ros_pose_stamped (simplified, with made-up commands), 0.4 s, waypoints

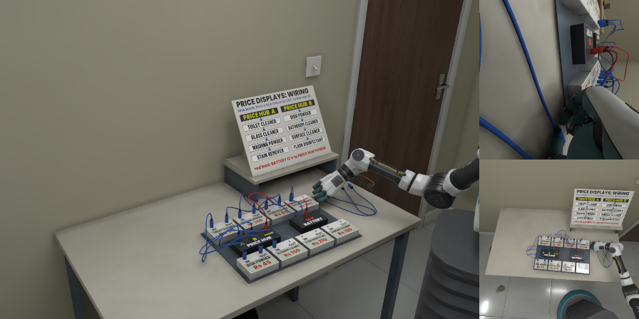R 596 -332 1, 64 -8 -76, 12 99 -1, 9, tips 17 30 106, 18 64 107, 6 43 74, -10 40 66, -22 40 60. Base. Camera 159 1202 899, 41 -81 -42, -89 -46 2
pose: {position: {x: 0.5956, y: -0.3315, z: 0.0009}, orientation: {x: 0.055, y: 0.937, z: -0.023, w: 0.343}}
gripper: {position: 0.0090}
thumb: {thumb_x: 0.0174, thumb_y: 0.0295, thumb_z: 0.1062}
index: {index_x: 0.0176, index_y: 0.0640, index_z: 0.1075}
middle: {middle_x: 0.0058, middle_y: 0.0431, middle_z: 0.0737}
ring: {ring_x: -0.0096, ring_y: 0.0401, ring_z: 0.0658}
little: {little_x: -0.0215, little_y: 0.0395, little_z: 0.0595}
base: {forward: 0.0000, left: 0.0000, turn_left: 0.000}

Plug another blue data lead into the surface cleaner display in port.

pose: {position: {x: 0.5956, y: -0.3316, z: -0.0015}, orientation: {x: 0.056, y: 0.938, z: -0.023, w: 0.342}}
gripper: {position: 0.0022}
thumb: {thumb_x: 0.0173, thumb_y: 0.0346, thumb_z: 0.1061}
index: {index_x: 0.0176, index_y: 0.0590, index_z: 0.1074}
middle: {middle_x: 0.0057, middle_y: 0.0431, middle_z: 0.0738}
ring: {ring_x: -0.0097, ring_y: 0.0401, ring_z: 0.0654}
little: {little_x: -0.0217, little_y: 0.0397, little_z: 0.0590}
